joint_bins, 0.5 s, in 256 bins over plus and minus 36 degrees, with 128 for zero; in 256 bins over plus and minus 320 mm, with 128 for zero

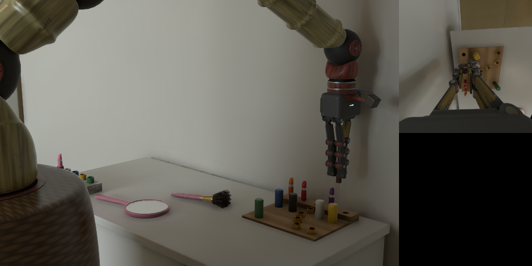R joints 14 49 20 53 -1 57 -103, 785 -184 125, 1 -1 -100, -100 0 -1, 11. Torso joints 248. Base. Camera -308 -874 477, 67 71 -21, 73 -69 -1

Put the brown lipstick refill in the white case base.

97 82 151 177 129 101 158 13 128 128 128 128
